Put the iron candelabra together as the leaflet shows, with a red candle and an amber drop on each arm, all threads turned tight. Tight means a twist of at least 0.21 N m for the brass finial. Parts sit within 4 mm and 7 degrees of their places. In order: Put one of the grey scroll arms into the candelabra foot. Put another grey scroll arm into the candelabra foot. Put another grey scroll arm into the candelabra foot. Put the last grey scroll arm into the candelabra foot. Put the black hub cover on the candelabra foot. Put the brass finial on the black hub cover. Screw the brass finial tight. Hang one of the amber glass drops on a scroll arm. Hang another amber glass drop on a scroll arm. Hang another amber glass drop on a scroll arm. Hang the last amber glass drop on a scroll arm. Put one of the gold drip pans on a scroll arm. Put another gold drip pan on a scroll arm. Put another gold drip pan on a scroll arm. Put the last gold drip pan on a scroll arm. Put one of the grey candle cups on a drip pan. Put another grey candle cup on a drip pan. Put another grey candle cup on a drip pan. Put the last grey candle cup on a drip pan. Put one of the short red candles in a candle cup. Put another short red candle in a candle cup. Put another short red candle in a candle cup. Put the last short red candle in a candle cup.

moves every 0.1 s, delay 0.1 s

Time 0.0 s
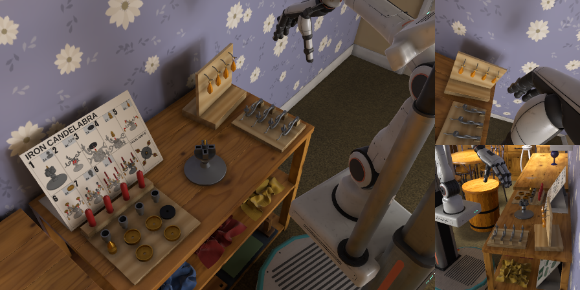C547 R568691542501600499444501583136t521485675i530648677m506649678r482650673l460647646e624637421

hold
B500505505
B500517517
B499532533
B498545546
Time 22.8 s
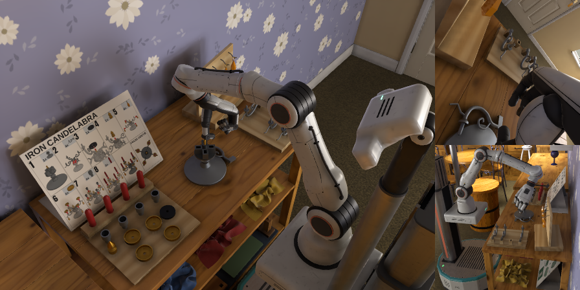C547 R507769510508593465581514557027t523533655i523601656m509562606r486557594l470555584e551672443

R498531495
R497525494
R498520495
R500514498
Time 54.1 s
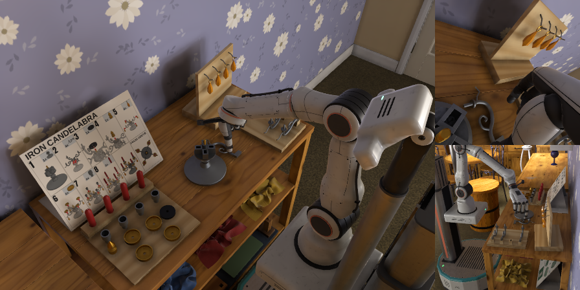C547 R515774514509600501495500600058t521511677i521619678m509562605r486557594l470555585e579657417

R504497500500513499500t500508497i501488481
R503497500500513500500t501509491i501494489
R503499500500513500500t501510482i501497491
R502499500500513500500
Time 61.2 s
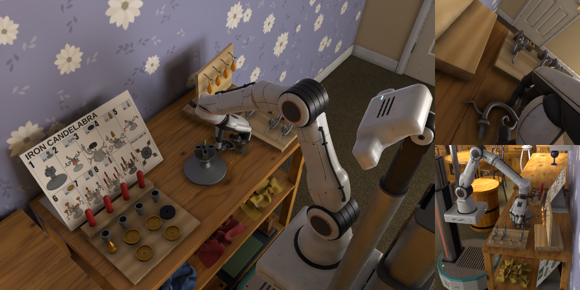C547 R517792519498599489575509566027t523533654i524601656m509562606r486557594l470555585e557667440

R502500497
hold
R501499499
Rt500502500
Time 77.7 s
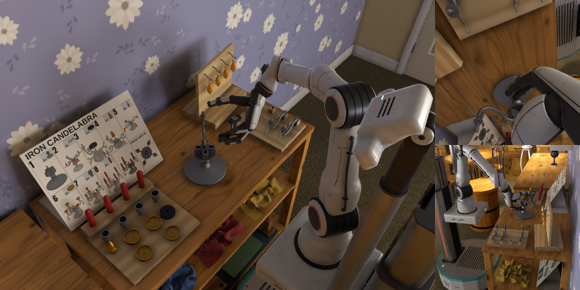C547 R506750513406534499533589468114t522501677i533635679m509637678r486557594l470555585e582658427

R549492520503510473500t500512500i500490500m500488500
R551496522503510471500t500511500i501489500m500488500
R551500523502510470500t500509500i500488500m500488500
R550503523501511471500t500509500i500489500m500488500
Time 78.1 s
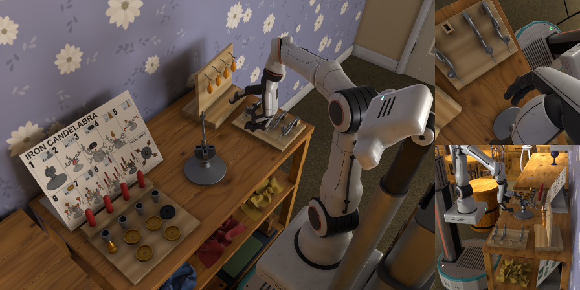C547 R526748520423563512557575466088t522514677i533624678m509623678r486557594l470555585e583658423

R550506523500511471500t500509500i500488500m500488500
R549509523500511470500t500509500i500488500m500488500
R548512523499511470500t500509500i500488500m500488500
R547515523499511471500t500509500i500488500m500488500
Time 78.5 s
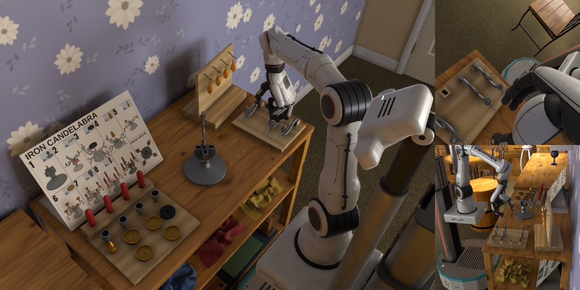C547 R553751532465591522579541454057t522527677i534606678m509605678r486557594l470555585e580660432

R546519523498511472500t500510500i500488500m500488500
R542522521498510475500t500511500i500489500m500494500
R534524518498508479500t500510500i500494500m500495500
R523523511499505485500t500505500i500497500m500497500
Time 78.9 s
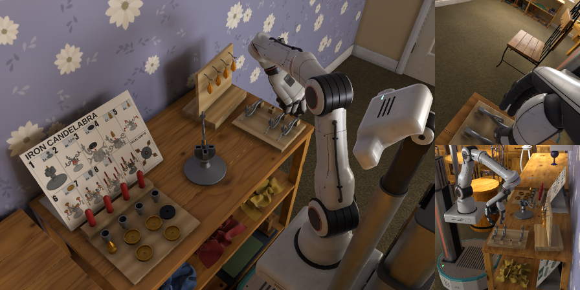C547 R573758540502598521581510442033t522537677i534592678m509591678r486557594l470555585e574667450

R512519505500502492500t500500499i500498500m500499500
R505510501500501497500t500504498i500497499m500497499r500500499l500501499
Rt499502500i500499500m500499500r500500501l500501500
Ri500501500r500500501
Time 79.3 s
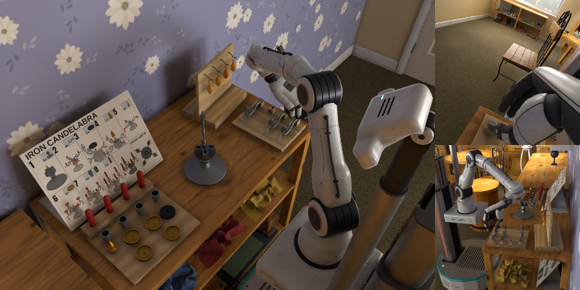C547 R583767545521596518578495437021t522545676i534586678m509588678r486557593l470555584e571672458

Rl500500501
R500501499
R500508498
R500515498501499499500
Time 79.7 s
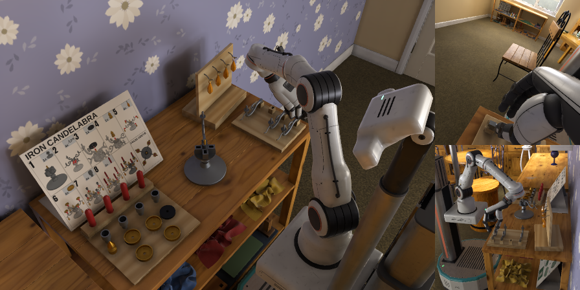C547 R583767545521596518578495437020t521546677i534587678m509587678r486557594l469556585e571673458

R500518498
R500517499
R500515499
R500512499r500500499
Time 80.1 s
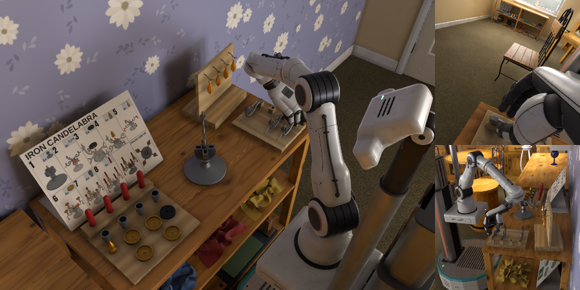C547 R583774544522596519578494438020t521546677i534587678m509587678r486557594l469556585e570674460

R500506499
hold
hold
Rt500503500i500497500m500497500
Rt500505500i500495500m500495500
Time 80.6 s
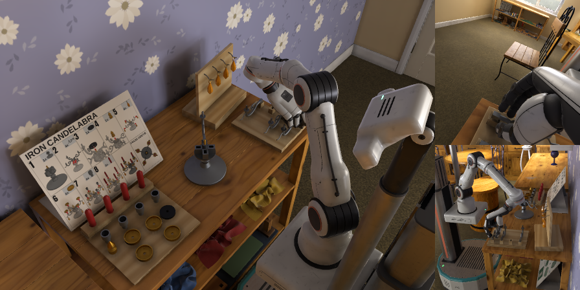C547 R583778544522596519578494438020t521546677i534587678m509587678r486557594l469556585e570675461

Rt500505500i500495500m500495500
Rt500505500i500495500m500495500
Rt500505500i500495500m500495500
Rt500500499i500494500m500495500
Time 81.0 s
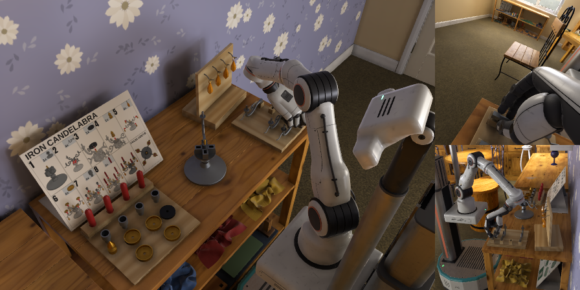C547 R583778544522596519578494438009t521551677i534582678m509581678r486557594l469556585e570675461

Rt501506498i499497499m500497499l501500499
Rt502519493i498492496m500493495r500501497l501500497
R500500499t503531488i497488494m499488492r500500496l501501496
Rt504532487i497486494m499486493r500500496l501501496
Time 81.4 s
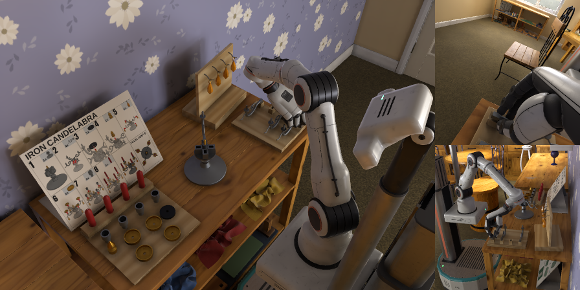C547 R583778544522596519578494438005t521552676i534579678m509579678r486557593l470556584e570675461

Rm499486493r500500496l501501496
Rr500500496l501501497
Ri497485494r500501496l500501497
Rt503530488r500501496l500500497
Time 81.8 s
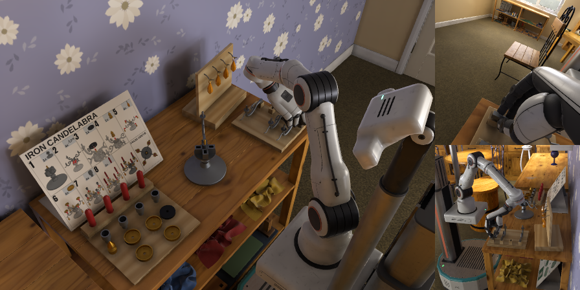C547 R583778544522596519578494438004t521554676i533579678m509579677r486557588l470557579e570675461

Rr500501496l500501497
R501498499
R500493499r499501497l500501497
R500487499
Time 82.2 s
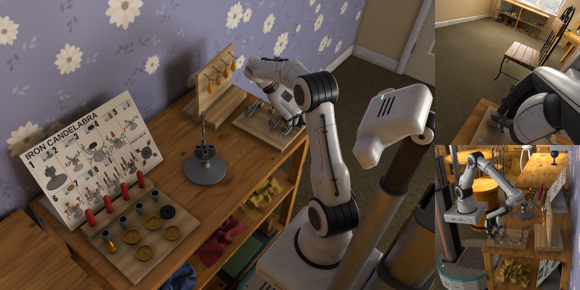C547 R583778544522596519578494438004t521554676i533579678m510579677r486558582l470559575e570675461

R500483499r499502498l500501498
R500482499
R501484499
R501486499
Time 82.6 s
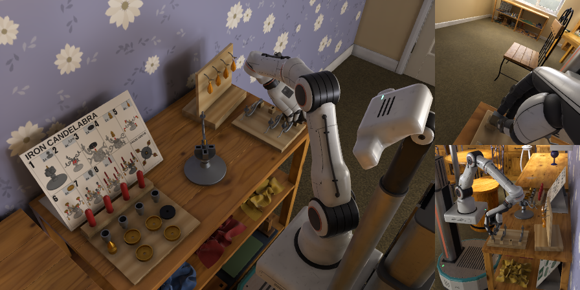C547 R582772544522596519578495438004t521554676i533579678m510579677r486560580l469560572e571673459

R500491499
hold
hold
hold
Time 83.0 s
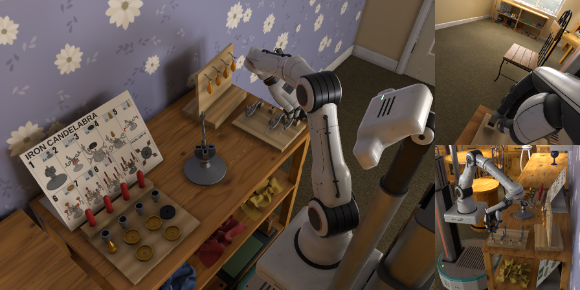C547 R582768544522596519578495438004t521554676i533579678m510579677r486560580l469560572e571672458

R497491496500497500500
R493483493500493500500
R484478486500486500500
R476477480499479500500
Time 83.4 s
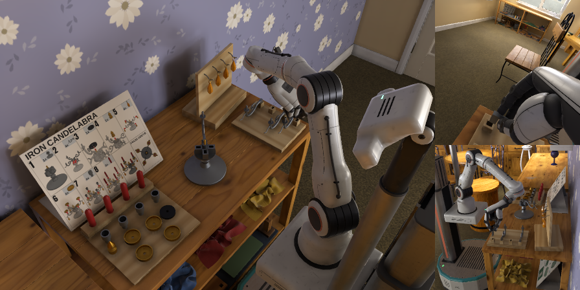C547 R581765543521596520581494442004t521554676i533579678m510579677r485560580l469560572e571670455

R470477476499474500500
R468480474499472501500
R467483473499471501500
R468484474499471501500
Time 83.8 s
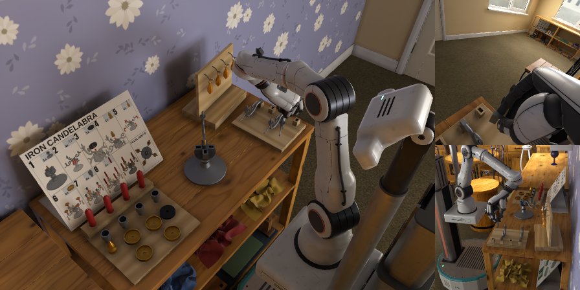C547 R568756534512596525597494476004t521554676i533579678m510579677r485560580l469560572e573662436

R468486475499471500500
R468487475499470500500
R468489476499471501500
R468489476498471501500
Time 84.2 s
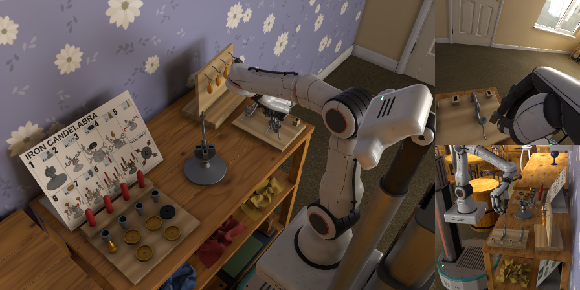C547 R552750523500596527597494521004t521554676i533579678m510579677r485560580l469560572e581657417

R467490476498471501500
R467491476499471501500
R467492477499470500500
R467493477499470500500
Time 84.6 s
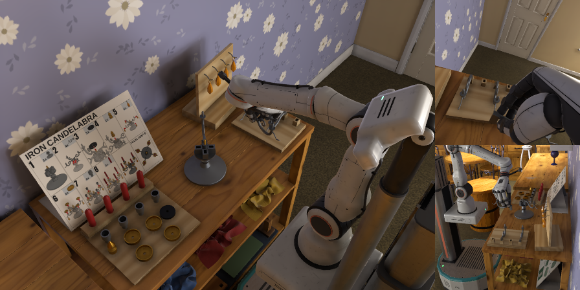C547 R539747514490597523582495557004t521554676i533579678m510579677r485560580l469560572e592657405

R467494477499470501500
R467495477499471501500
R466497477499471501500
R466499478498471501500
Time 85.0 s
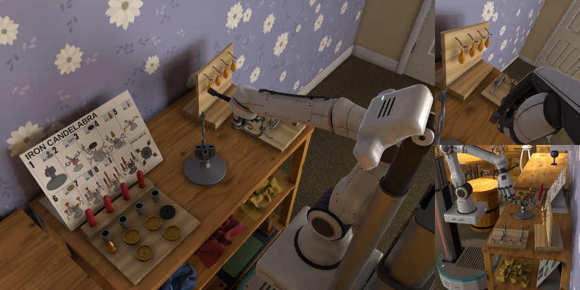C547 R522745502482597515543494590004t521554676i533579678m510579677r485560580l469560572e601658398

R468502479499471501500
R471506482499475501500
R480510488499483501500
R489512494499490501500
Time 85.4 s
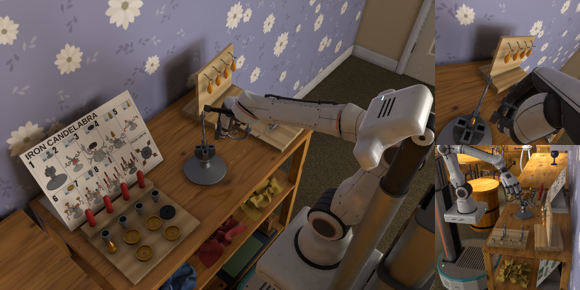C547 R507746492478597505503496600004t521554676i533579678m510579677r485560580l469560572e605659396

R496508497
R499502500500499501500
hold
hold
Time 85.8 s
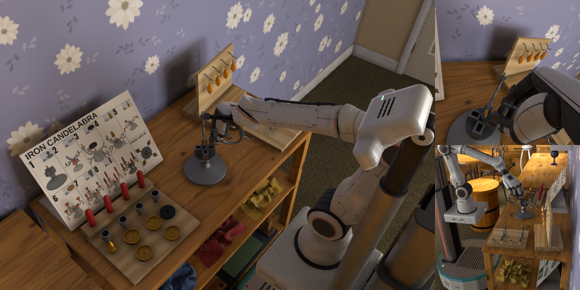C547 R504750490478597502493496600004t521554676i533579678m510579677r485560580l469560572e605659396

hold
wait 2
R501500501
hold
Rt504530488i497486494m498485492r500501499
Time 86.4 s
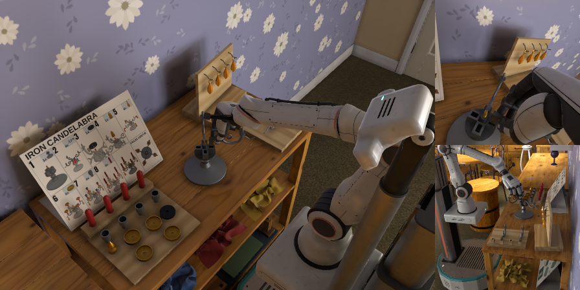C547 R504750490477597502493496600004t521554676i533579678m510579677r485560580l469560572e604659396

R500499500
hold
R500500500
R500502501499500499500
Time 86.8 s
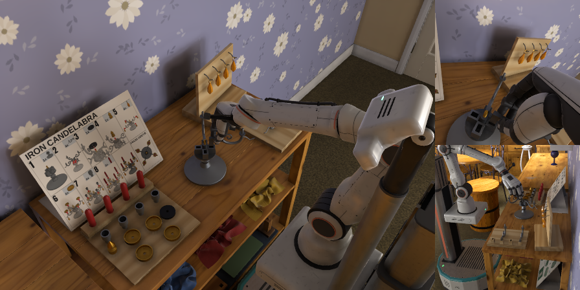C547 R504750490477597502493496600004t521554676i533579677m508579677r486561579l469560572e604659396

R501504501
R501504500
R501503500
R500503500
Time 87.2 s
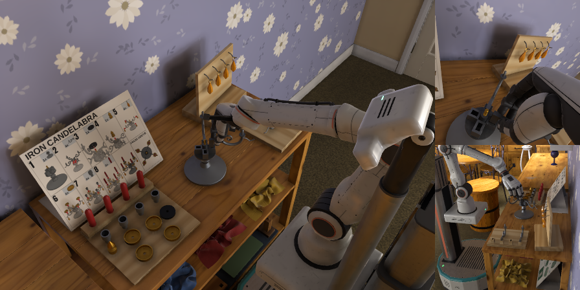C547 R504752490478597502493497600004t521554676i533579677m508579677r486561579l469560572e603659397

R500504500
R501505500
R501505500
R500505500
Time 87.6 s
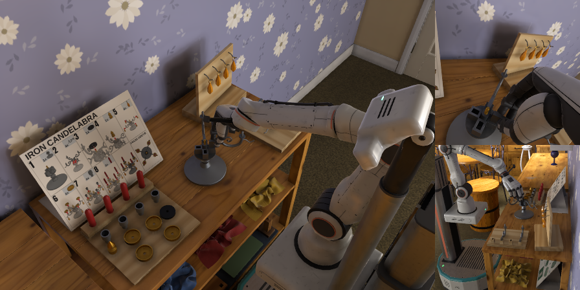C547 R504754490478598502493497600004t521554676i533579677m508579677r486561579l469560572e603659397

R500505500
R500505501
R501505501
R501505500
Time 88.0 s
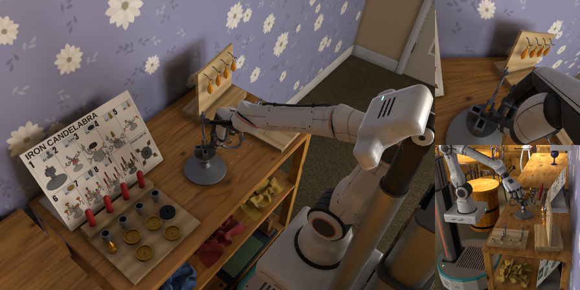C547 R504757491478598501493497600004t521554676i533579677m508579677r486561579l469560572e602658398

R500503500
hold
hold
R501500500t503523492i498490496m499488494
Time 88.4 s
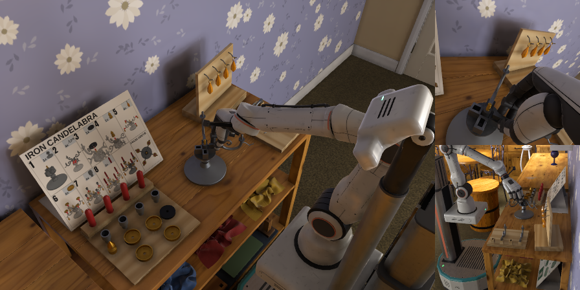C547 R504758490478598502493497600004t521554676i533579677m508579677r486561579l469560572e601658399

Rt501508498i499496499m500496498
Rt500499500i500501500m500501500
Rt500499500i500501500
Rt500499500i500502500m500502500
Rt500498500i500502500m500502500
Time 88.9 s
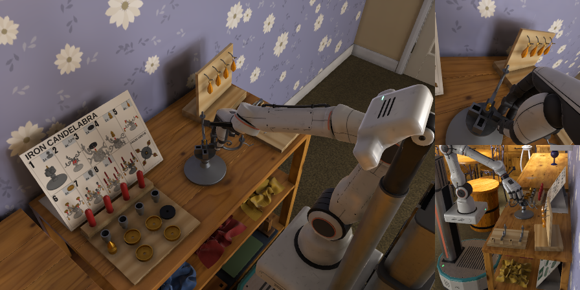C547 R504758490478598502493497600008t521551676i533581678m508581678r486561579l469560572e602658398

Rt500495500i500505500m500505500r500499502l500499502
Rt500495500m500505500r500496504l500500504
Rr500498508l500498505
Ri500502500r500499506l501497508
R500498501r500500504l501498505
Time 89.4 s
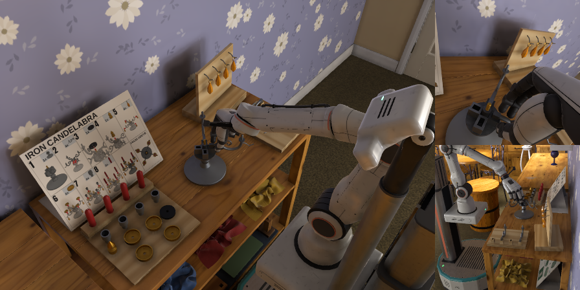C547 R504758490478598502493497600018t521547676i533586678m508586678r486558583l468559575e601658399

R500490500r500500503
R500481500r500500503l501500502
R503476503500503500500r500500503
R507478507500507500500r500500503l500500502
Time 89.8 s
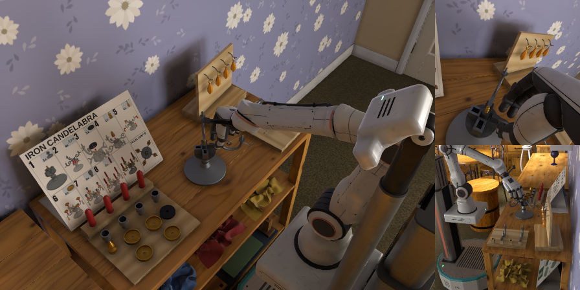C547 R504755490478598502493497600020t521546676i533587678m508587678r486557589l469557581e603659398

R516483514500515500500r500500503l500499502
R524488521500523501500
R528494526500528501500l501499501
R530498528500530500500
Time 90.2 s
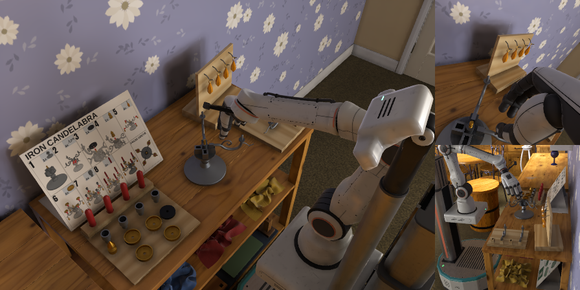C547 R509746495478597505510497599020t521546676i533587678m508587678r486557593l469556584e603659397

R530501529501531499500
R530502529501531499500
R529504528501530499500
R529505528501530499500
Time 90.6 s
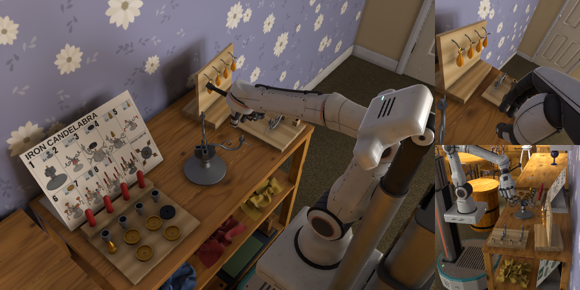C547 R524745509482597516557497582020t521546676i533587678m508587678r486557594l470555585e595657403

R529506528501531499500
R530507529501531499500
R529509529501531499500
R529509530501531499500
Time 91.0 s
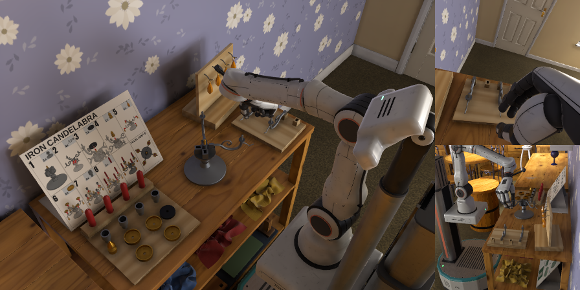C547 R537747521491597524588497548020t521546676i533587678m508587678r486557594l470555585e583657414

R529510530501530499500
R530511530501530499500
R530512529501531499500
R529513529501530499500
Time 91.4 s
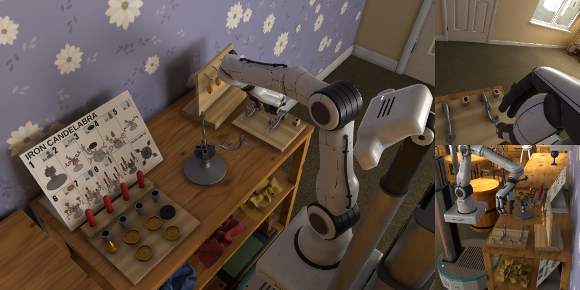C547 R550752534503596526600496504020t521546676i533587678m508587678r486557594l470555585e572660431

R528515528500528499500
R527516528500528499500
R525519526501526499500
R523521523501523499500
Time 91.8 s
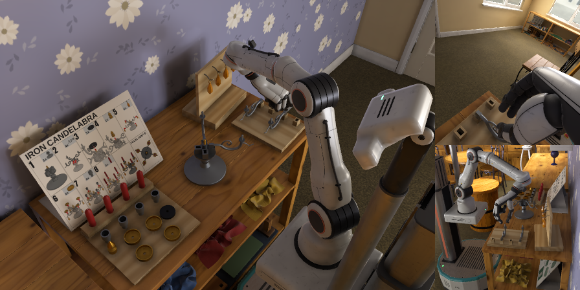C547 R563758547515596522591495459020t521546676i533587678m508587678r486557594l470555585e566671453

R516519515501515499500
R509515508501508500500
R503508502
hold
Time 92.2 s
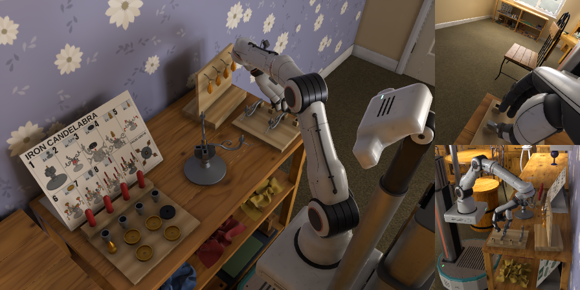C547 R571766554521596518578494437020t521546676i533587678m508587678r486557594l470555585e565681467

hold
hold
hold
hold
R501499498
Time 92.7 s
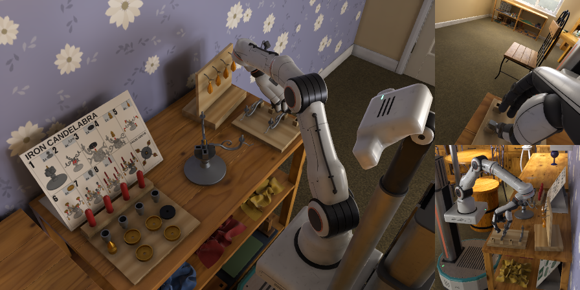C547 R571767554521596518578495437020t521546676i533587678m508587678r486557594l470555585e565681467

R501498498
hold
hold
hold
R500507499
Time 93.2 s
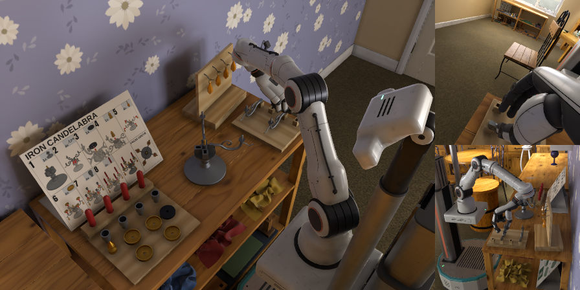C547 R571767554521596518578495437020t521546676i533587678m508587678r486557594l470555585e565681466

R501515499
R501519498
R501517498501500500500
R500514499
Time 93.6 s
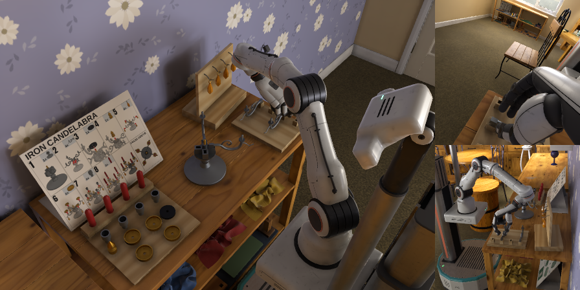C547 R571773554521596518578494437020t521546676i533587678m508587678r486557594l470555585e565682468

R500511499
R500507499
hold
hold
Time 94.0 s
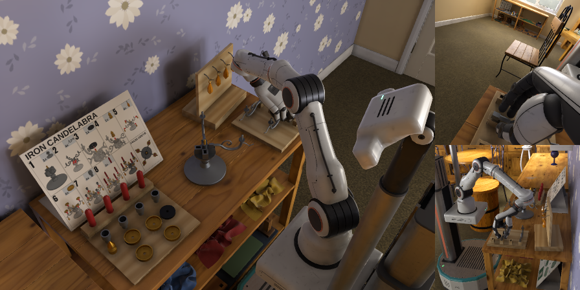C547 R571778554522596519578495437020t521546676i533587678m508587678r486557594l470555585e564683469

Rt501502500i500499500m500497500
Rt501505500i500496500m500495500
hold
Rt500504500i500496500m500495500
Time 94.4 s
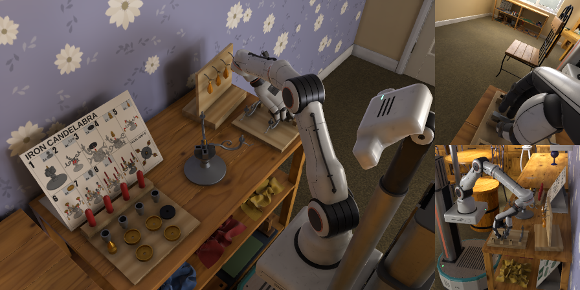C547 R571778554521596519578495437015t521548676i533586678m508584678r486557594l470555585e564683469

Rt500504500i500496500m500495500
Rt500504500i500496500m500495500
Rt500499500i500496500m500500499
Rt500502499i501500500m500498499
